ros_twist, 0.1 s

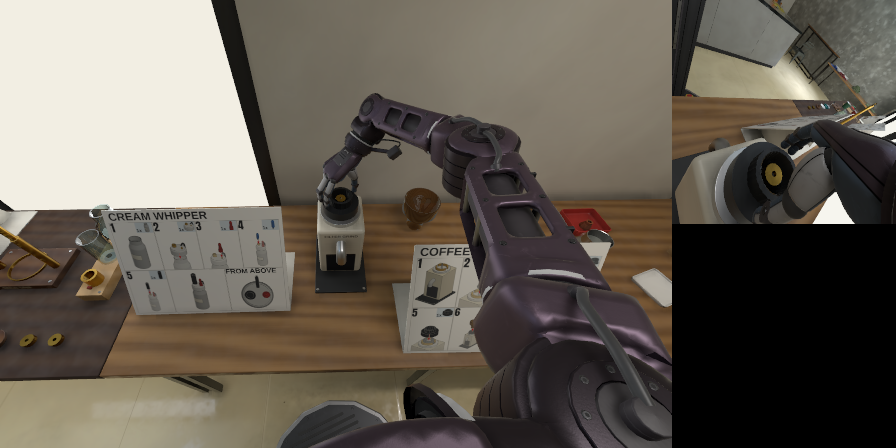R 560 -214 270, 0 1 -100, -17 98 1, 71, tips 13 -2 104, 20 81 106, 5 81 105, -8 34 56, -18 33 50. Base. Head -22 51. Camera 124 -29 749, 58 -23 -78, -37 -93 0

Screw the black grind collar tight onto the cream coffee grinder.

twist: {linear: {x: -0.004, y: -0.003, z: 0.004}, angular: {x: -0.01, y: -0.02, z: 0.01}}
gripper: {position: 0.070}
thumb: {thumb_x: 0.000, thumb_y: 0.000, thumb_z: 0.000}
index: {index_x: 0.000, index_y: 0.000, index_z: 0.000}
middle: {middle_x: 0.000, middle_y: 0.000, middle_z: 0.000}
ring: {ring_x: 0.000, ring_y: 0.000, ring_z: 0.000}
little: {little_x: 0.000, little_y: 0.000, little_z: 0.000}
cmd_vel: {linear: {x: 0.000, y: 0.000}, angular: {z: 0.00}}
head: {pan: 0.00, tilt: 0.00}
